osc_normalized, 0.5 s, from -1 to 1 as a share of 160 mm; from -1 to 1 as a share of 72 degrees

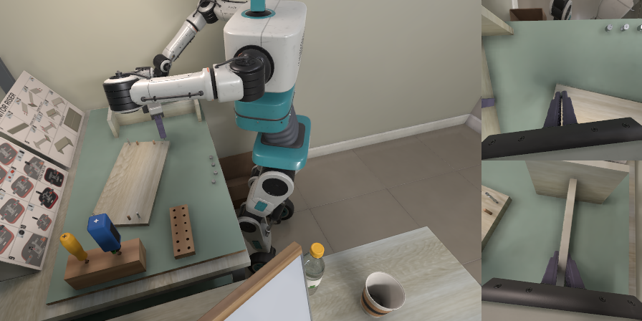R 596 -104 799, 30 17 -94, 50 -87 0, 16. L 456 82 843, 0 0 -100, -60 80 0, 5. Base. Camera -105 863 1534, 20 -69 -69, -97 -25 -4

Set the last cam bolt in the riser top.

[0.000, 0.000, 0.000, 0.000, 0.000, 0.000, 1.00, 0.020, -0.030, -0.001, 0.000, 0.000, 0.000, 1.00, 0.000, 0.000, 0.000]
